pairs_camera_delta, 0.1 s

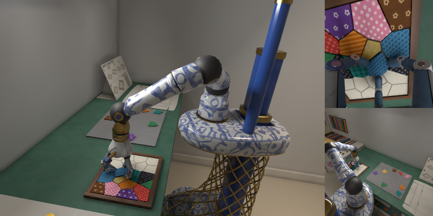R -160 247 852, -7 92 39, -65 -33 68, 46, tips 0 -33 133, 26 15 133, -27 15 133. Base. Camera 594, 9 -91 -40

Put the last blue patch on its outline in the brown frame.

position x=+0 y=-6 z=-2 rotation rx=+0.1 ry=-0.4 rz=-0.2 grip=+4 thumb thumb_x=+0 thumb_y=-2 thumb_z=+2 index index_x=+2 index_y=+1 index_z=+0 middle middle_x=-2 middle_y=+1 middle_z=+3 | base forward=+0 left=+0 turn_left=+0.0
